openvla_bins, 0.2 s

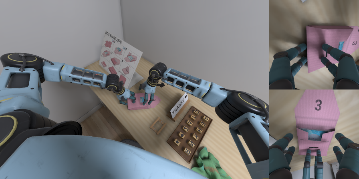R 65 42 604, -21 58 78, 20 81 -55, 97, tips 19 -56 131, 19 57 131, -19 57 131, -19 -57 131. L -35 77 628, 34 50 79, 93 -29 -22, 34, tips 19 25 131, 19 -25 131, -19 -25 131, -19 25 130. Base. Camera 586, 0 -57 -82

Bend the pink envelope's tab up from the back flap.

135 126 127 133 115 109 173 128 135 127 128 122 127 128 122 128 128 133 128 128 128 128 128 128 128 79 128 128 128 128 128 128 128 128 128 128 128 129 128 128 128
